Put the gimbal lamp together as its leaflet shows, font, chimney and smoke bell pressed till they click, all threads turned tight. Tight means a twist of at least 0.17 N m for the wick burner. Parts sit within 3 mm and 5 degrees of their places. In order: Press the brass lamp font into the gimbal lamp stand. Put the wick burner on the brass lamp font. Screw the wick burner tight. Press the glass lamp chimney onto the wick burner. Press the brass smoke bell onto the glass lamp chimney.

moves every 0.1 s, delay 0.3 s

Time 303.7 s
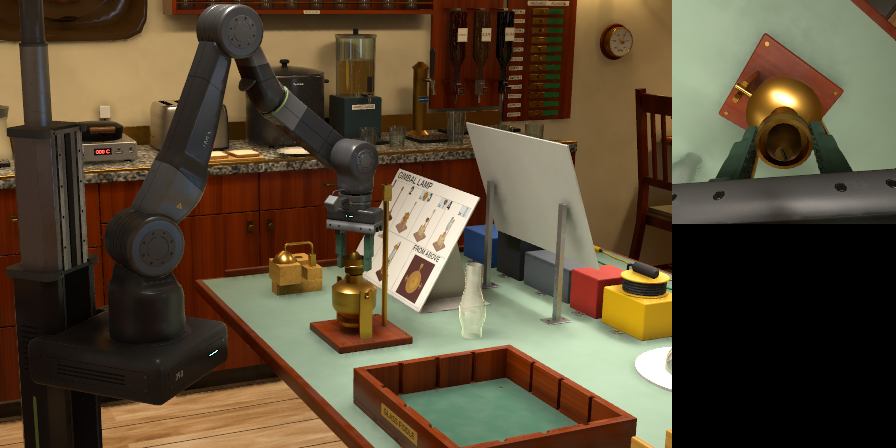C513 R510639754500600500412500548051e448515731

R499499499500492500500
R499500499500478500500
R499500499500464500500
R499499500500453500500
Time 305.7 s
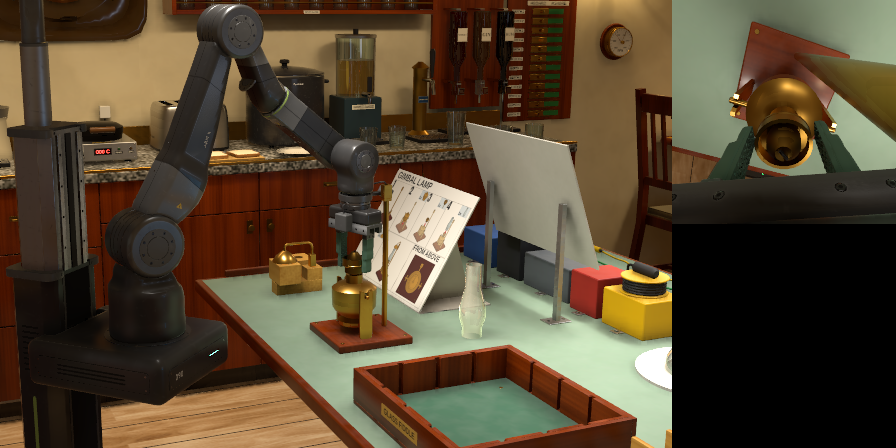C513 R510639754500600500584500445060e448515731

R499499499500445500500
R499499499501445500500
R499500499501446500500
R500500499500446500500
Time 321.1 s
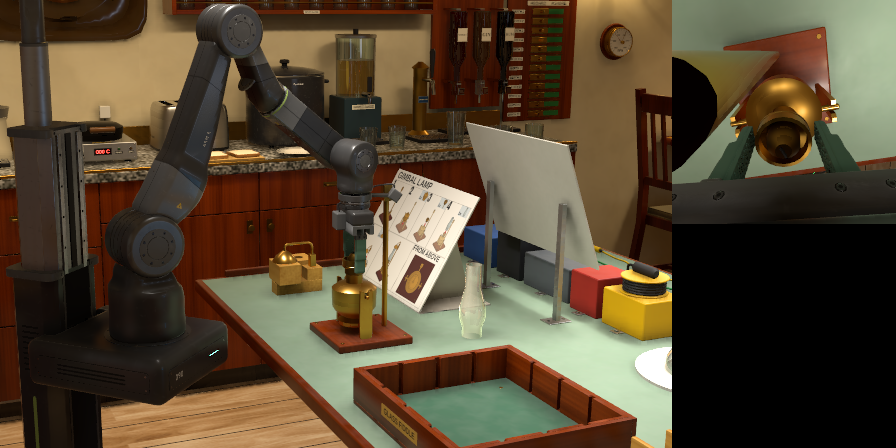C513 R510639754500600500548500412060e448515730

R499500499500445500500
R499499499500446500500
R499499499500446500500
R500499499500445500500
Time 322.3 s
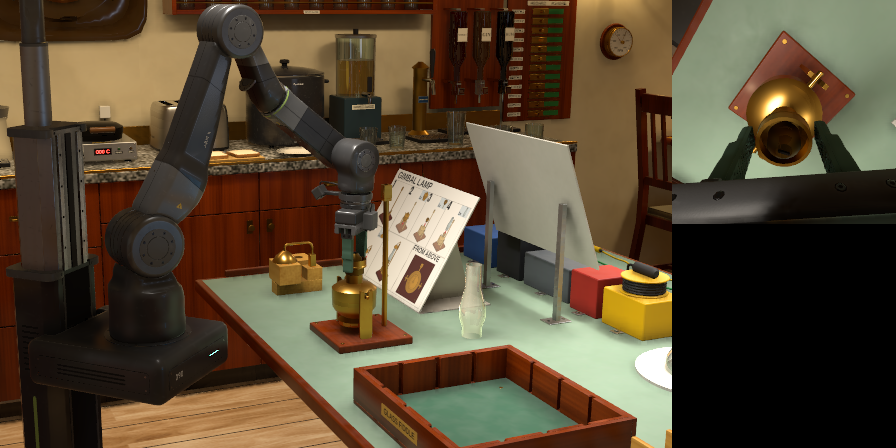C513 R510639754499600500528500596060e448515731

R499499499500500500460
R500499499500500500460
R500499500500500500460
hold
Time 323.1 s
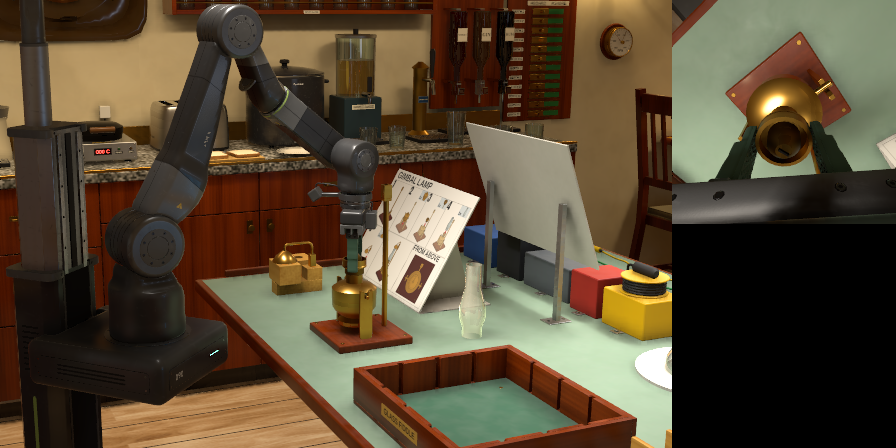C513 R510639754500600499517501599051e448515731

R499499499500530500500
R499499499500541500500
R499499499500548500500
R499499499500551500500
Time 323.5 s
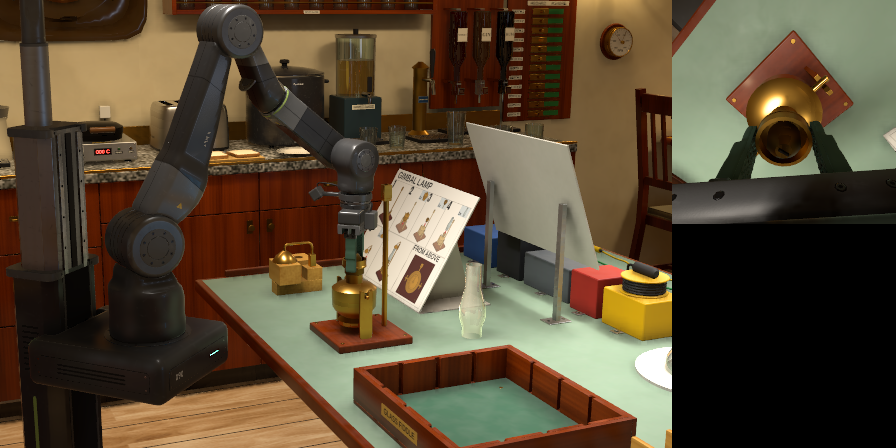C513 R510639754500600500540500592051e448515731

R499499499500552500500
R499499499500552500500
R499499499500552500500
R499499499500552500500
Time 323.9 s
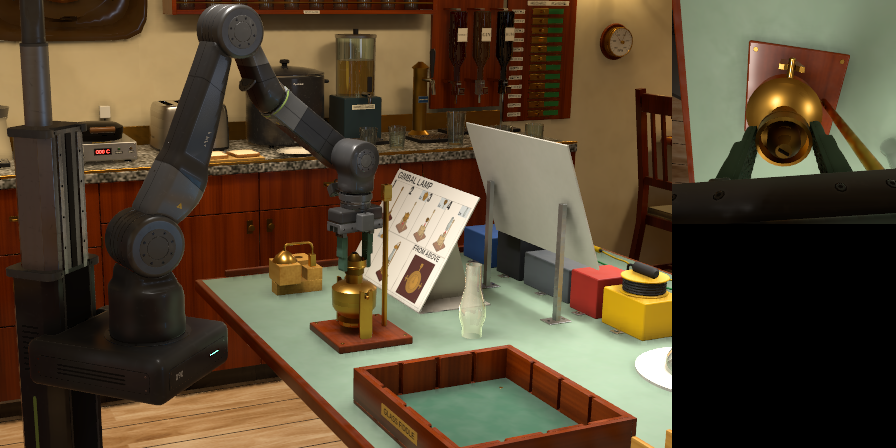C513 R510639754500600500595500531051e448515731

R499499499500551500500
R499499499500551500500
R499499499500552500500
R499499499500552500500
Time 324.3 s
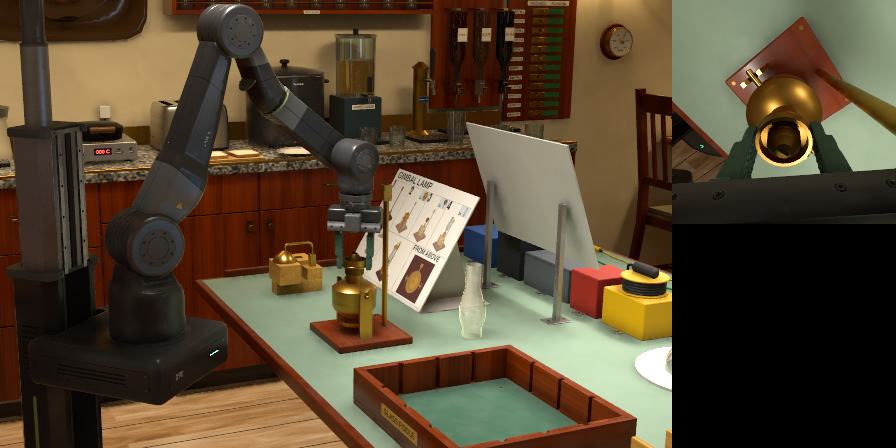C513 R510639754500600500590500456051e448515730

R500499499500552500500
R500499499499551500500
R500499499499551500500
R500499499500552500500
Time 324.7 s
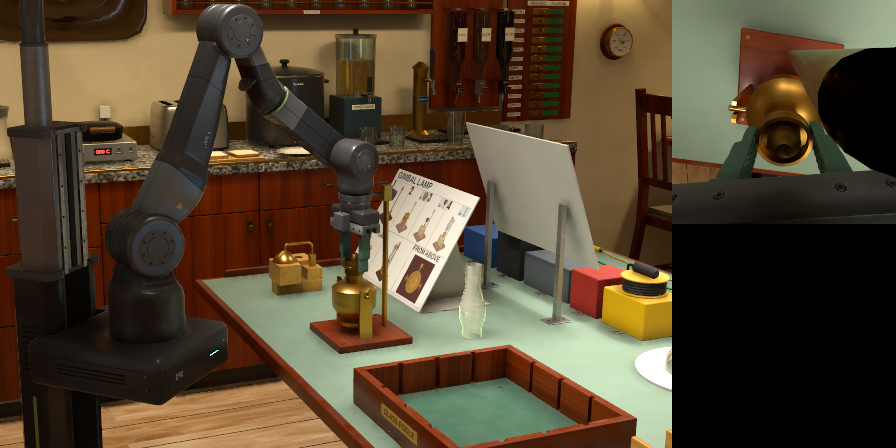C513 R510639754500600501542501409051e448515730

R500499499499550500500
R500499499499544500500
R500499499499537500500
R500499499499529500500
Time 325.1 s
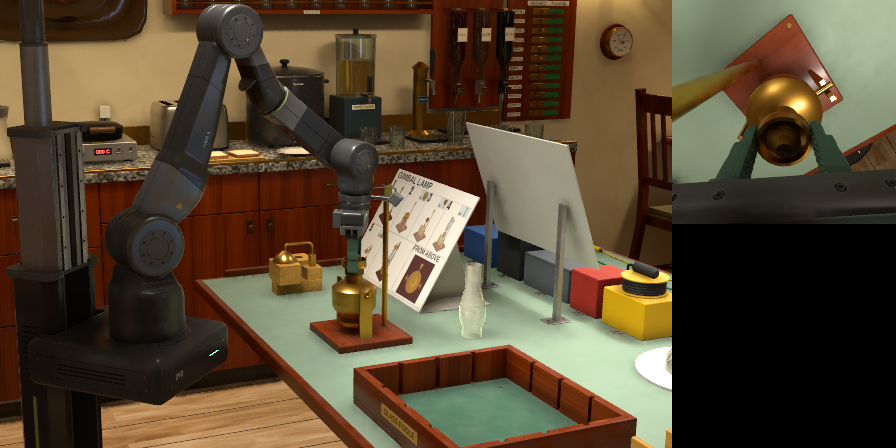C513 R510639754500600501468501405051e448515730

R500499499499523500500
R500499499499517500500
R499498498499512500500
R499498499500508500500
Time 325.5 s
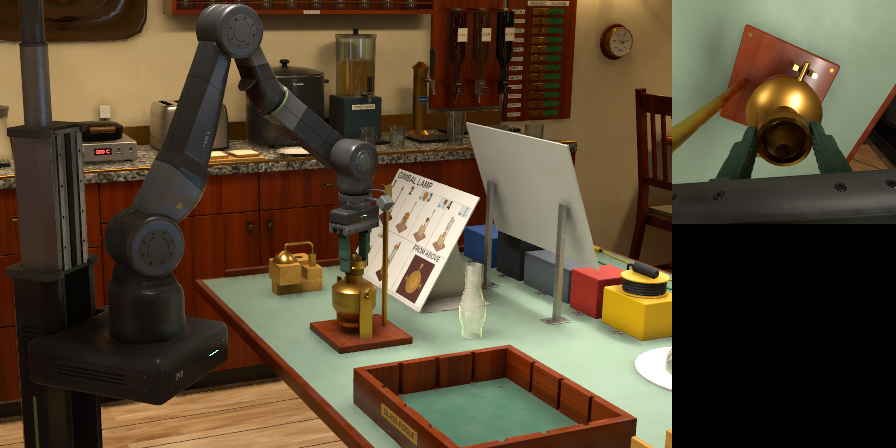C513 R510639754501600500428501431051e448515731

hold
hold
R499499499500503500511
hold
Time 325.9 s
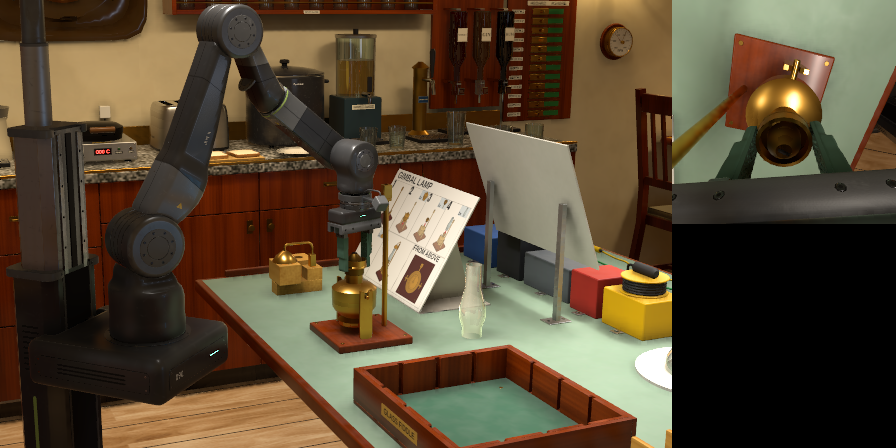C513 R510639754500600500423500436051e448515731

hold
hold
hold
hold
R500499499500497500500
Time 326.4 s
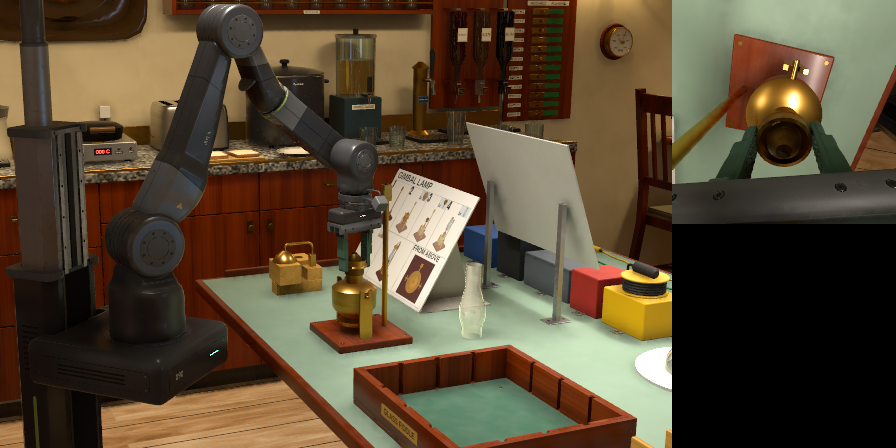C513 R510639754500600500423500437060e448515731

R500499499500483500500
R499499499500470500500
R499500500500465500500
R499497500501467500500
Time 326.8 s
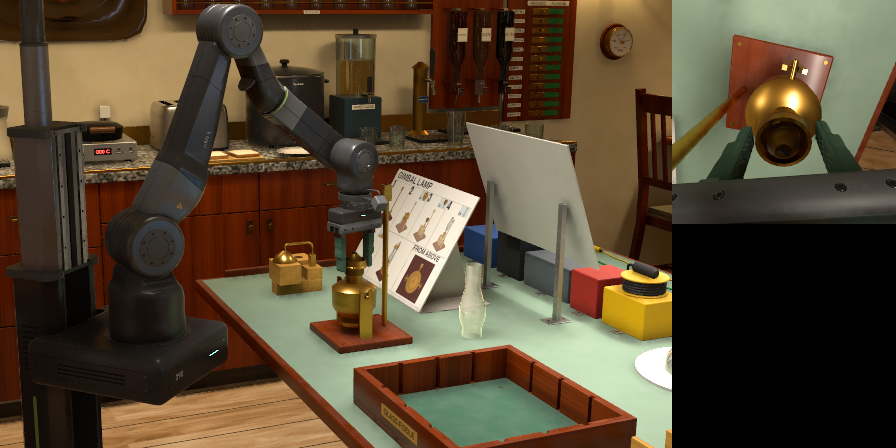C513 R510639753500600500429500429062e448515731

R499488498501480500500
R500478494
R501468485
R504463475
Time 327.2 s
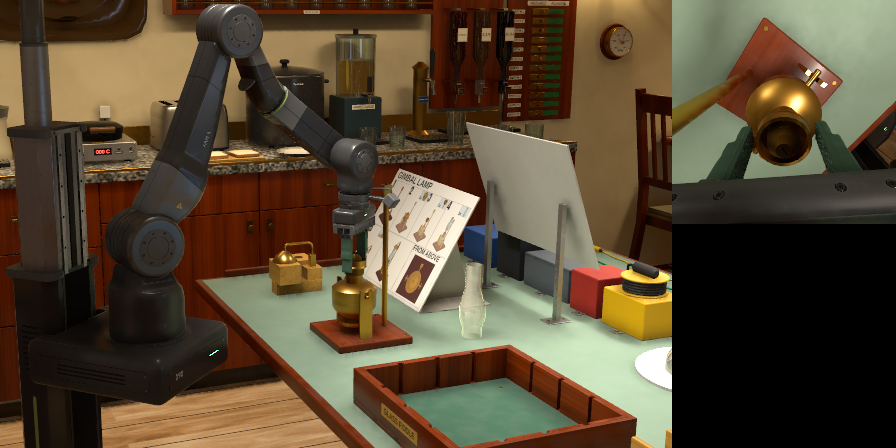C513 R510638754500600500464500407062e447514729

R511465467
R521470467499499500500
R534475476499497500500
R544479486500495500500
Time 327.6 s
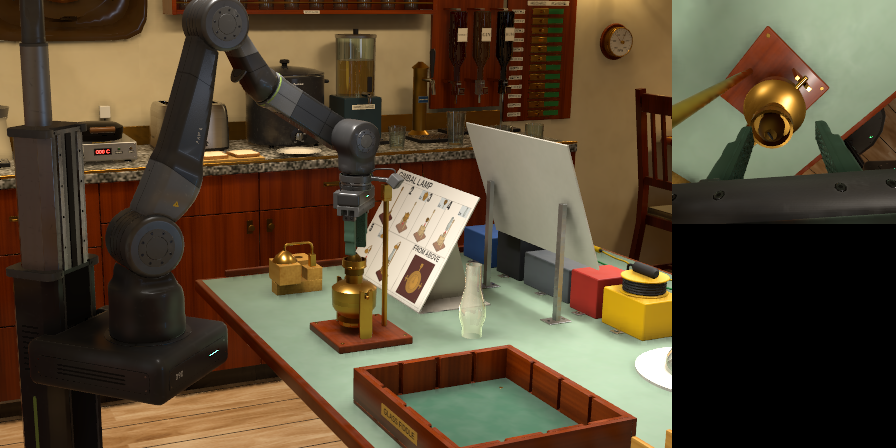C513 R511624746500600501466501406062e440510721

R549485496500493500500
R551489504499492500500
R552494511499491500500
R552498515500490500500
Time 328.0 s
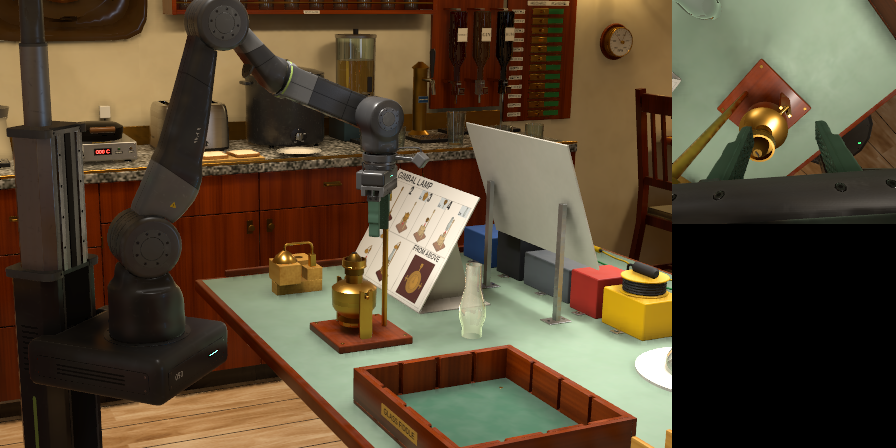C513 R527614737500600501471501404062e449513720

R550503519500490500500
R547507521500491499500
R544514524501491499500
R539521525501492499500
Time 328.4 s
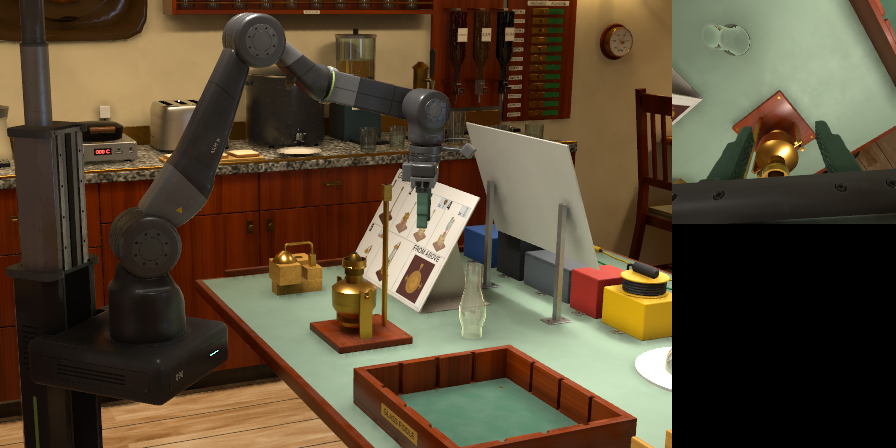C513 R553612743499600500487500401062e467524726

R531529523500493499500
R522532518500495499500
R511528509500497499500
R503521503
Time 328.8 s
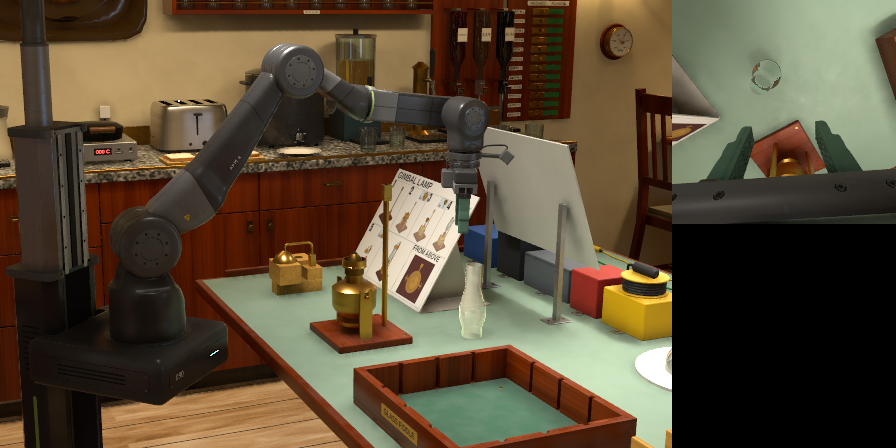C513 R569619752499600500498500400062e483539734

R499510500
hold
hold
hold
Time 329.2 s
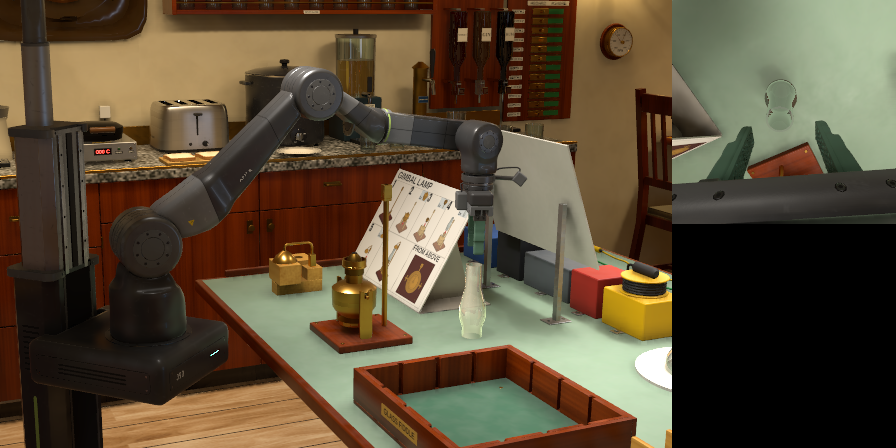C513 R574631756500600500502500400062e487545737

hold
hold
R498500500
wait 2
R499500499
R499506500
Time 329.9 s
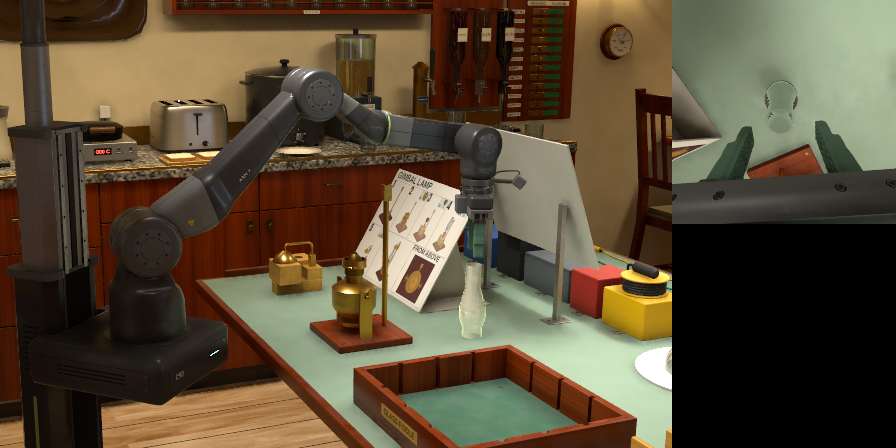C513 R574631756500600500502500400062e487545737

R499513502
R499521502
R498525501
R498525500
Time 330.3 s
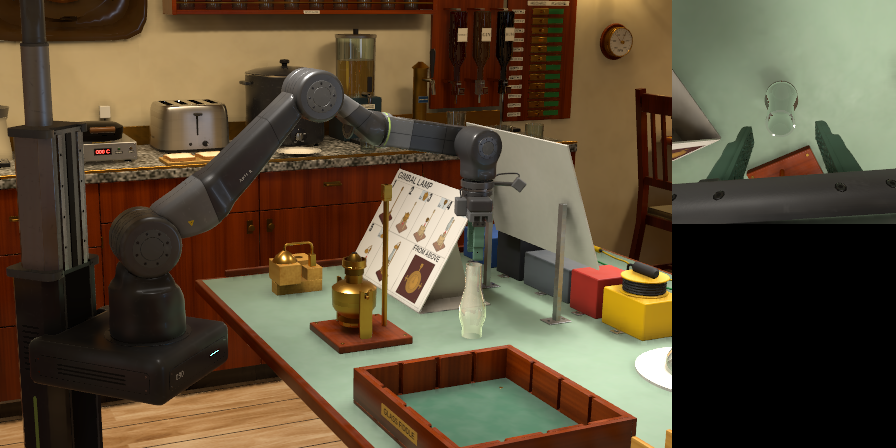C513 R574634756500600500502500400062e488546737

R499522500
R499517500
R498512500
R498506500
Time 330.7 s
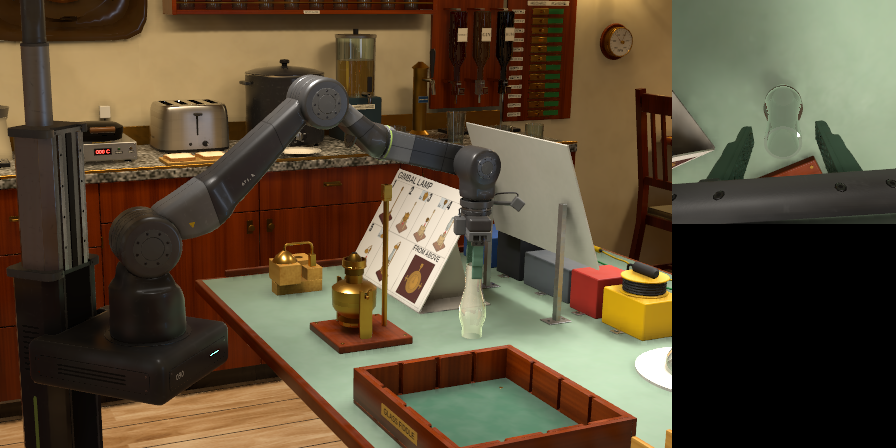C513 R574645757500600500502500400062e490550739

hold
hold
R499498499501500500460
R499498499501500500460
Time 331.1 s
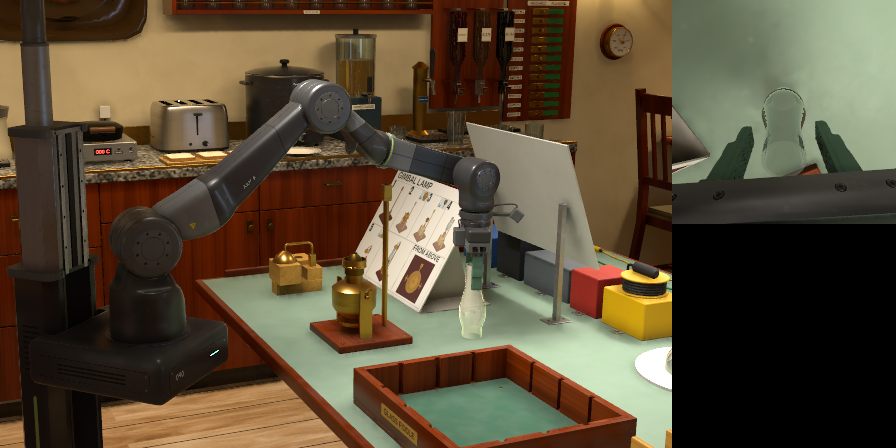C513 R574649757500600500502500400062e491551739

R499499499500500500460
hold
R499499500500500500460
R499499500500500500490
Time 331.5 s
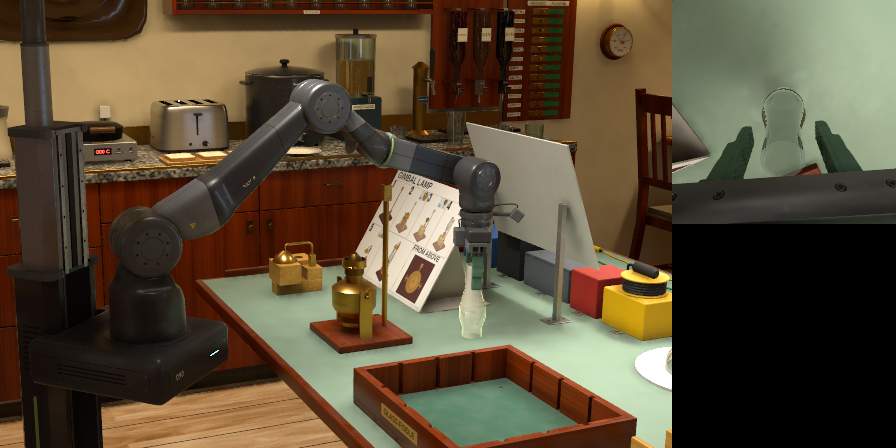C513 R574649757500600500502500400045e491551739

R499499499500500500490
R499499499500500500490
hold
hold
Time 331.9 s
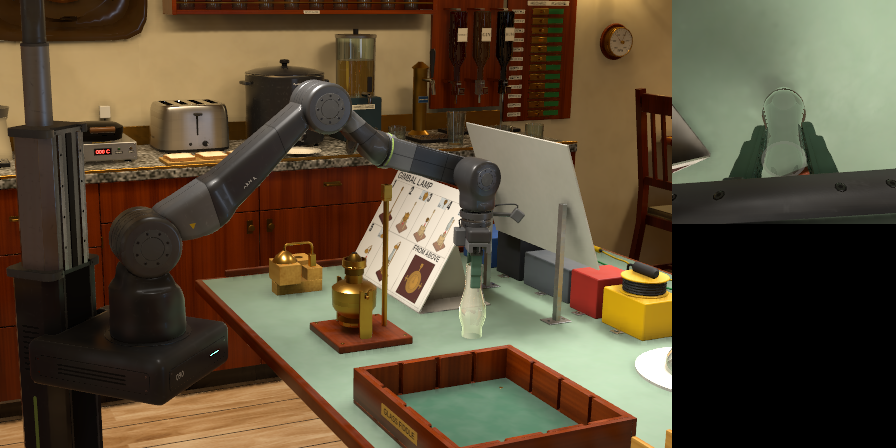C513 R574649757500600500502500400035e491552739

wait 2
R498489499
R498478499
R499466500
R498460499
R491454495
R483452491500499499500
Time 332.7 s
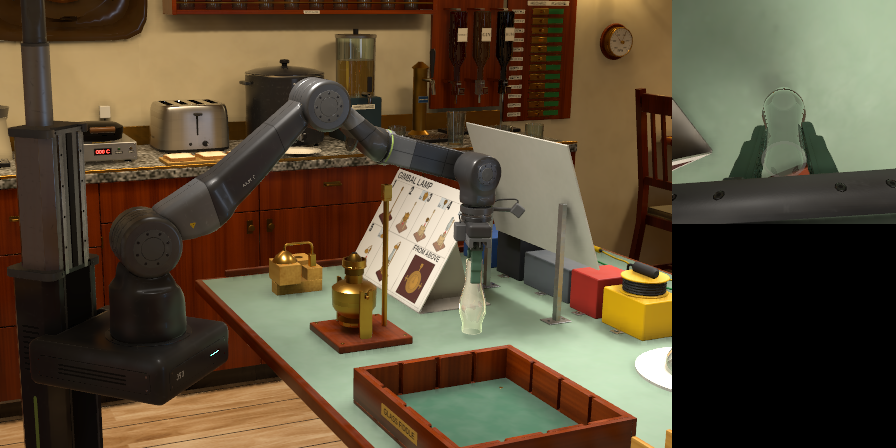C513 R574643757500600500502500400035e489549738

R475453487500497499500
R469458484500495500500
R466462482500494501500
R464463482500494501500
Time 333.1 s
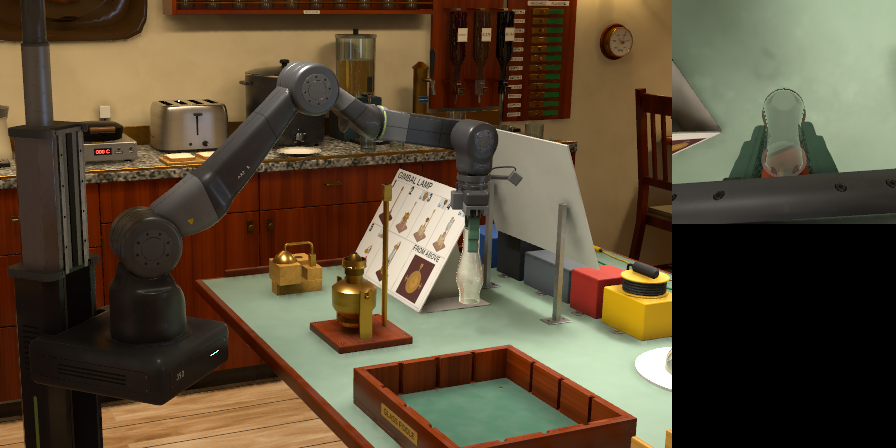C513 R569624754501600500503500400035e480537734

R461464484500493500500
R459466485500492500500
R457467488500492501500
R456469491500492501500
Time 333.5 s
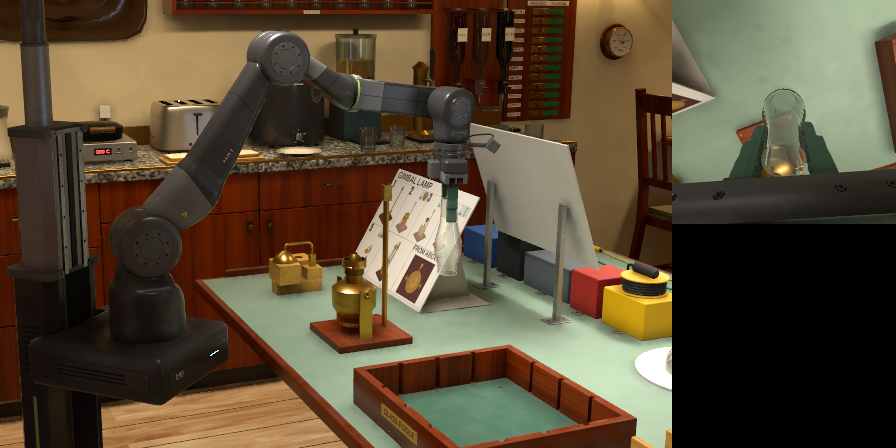C513 R552605747501600500513500401035e464522727

R454473496500492500500
R452478501500492500500
R451488510500493500500
R453498518500493501500
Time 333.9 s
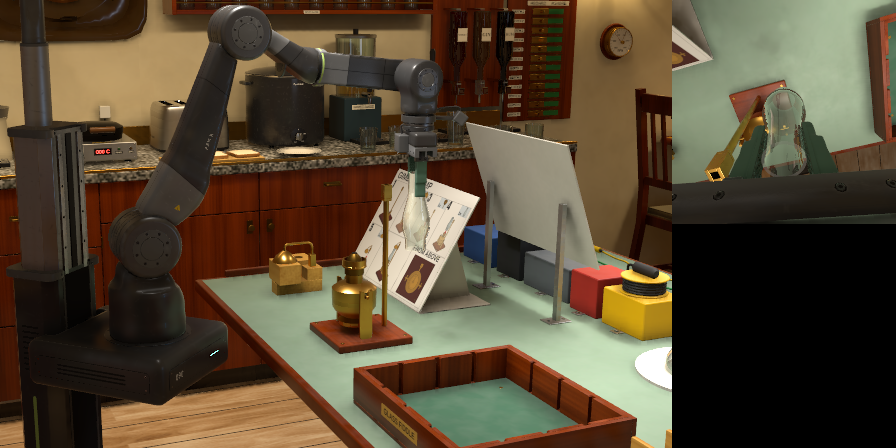C513 R534593743500600501525501403035e446512720

R460511521500494501500
R470520520500496500500
R483523513500497500500
R493519505
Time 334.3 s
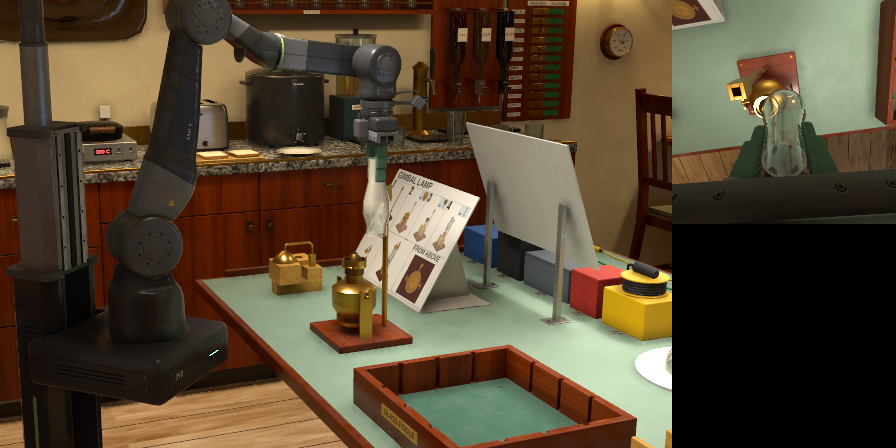C513 R516591749500600500534500406035e431507717

R499511500
R500503499
hold
hold
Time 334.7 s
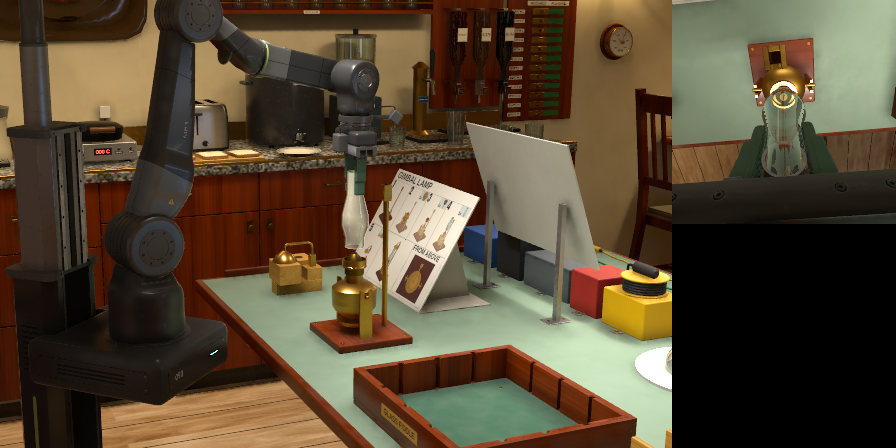C513 R510600754500600500538500407035e431507719

R499503499
R499508499
R499510499
R499508499
R499506499
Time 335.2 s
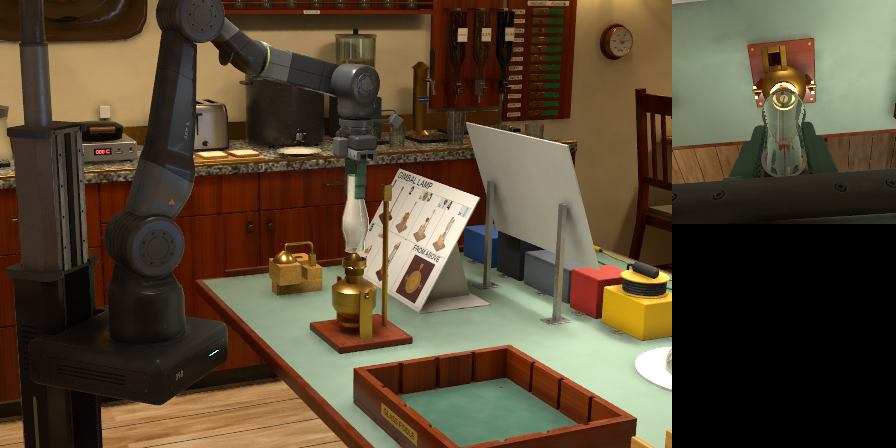C513 R510601754500600500538500407035e432508719

R499505499
R499503499
hold
hold
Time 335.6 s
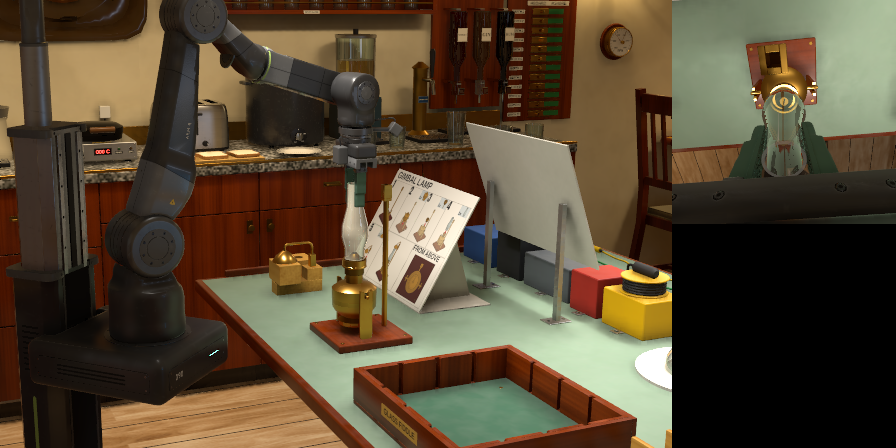C513 R510605754500600500538500407035e433508720

hold
R499503499
R499507499
R499509499
R499508499
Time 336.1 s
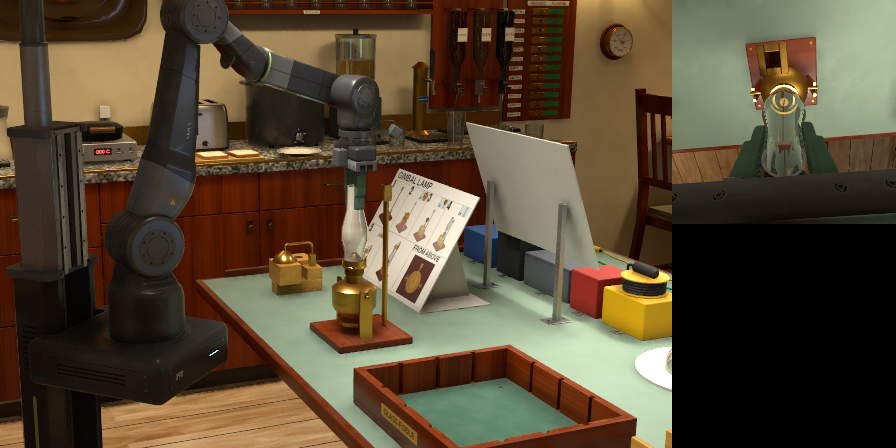C513 R510606754500600500538500407035e433508720

R499506499
R499503499
R499499499
R499497499
